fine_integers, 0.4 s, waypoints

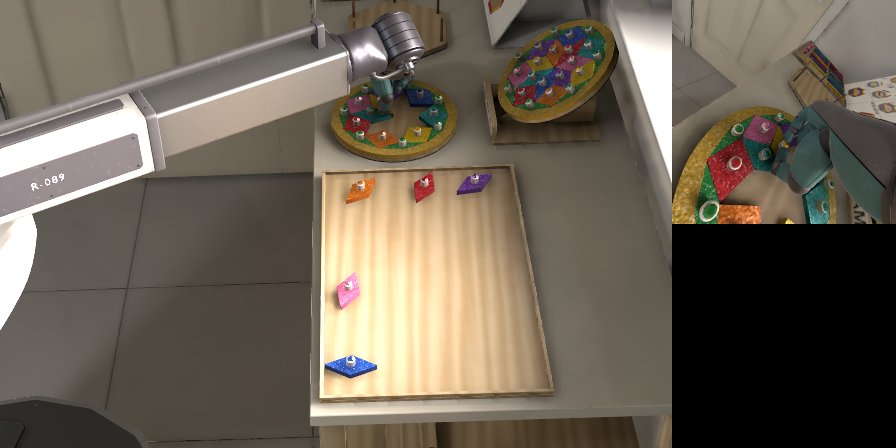R 570 605 14, 1 0 -100, -27 96 0, 0, tips 18 36 104, 19 59 104, 6 33 78, -8 29 71, -17 31 63. Camera 874 -870 1154, -19 70 -68, 97 22 -4
56965,60531,1426,-4300,31045,23,0,1773,3602,10377,1930,5876,10372,642,3338,7751,-847,2949,7095,-1703,3132,6260

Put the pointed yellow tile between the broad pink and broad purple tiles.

56833,60600,1335,-4304,31042,20,0,1761,3682,10262,1980,5560,10189,634,3314,7758,-866,2923,6996,-1656,3119,6359
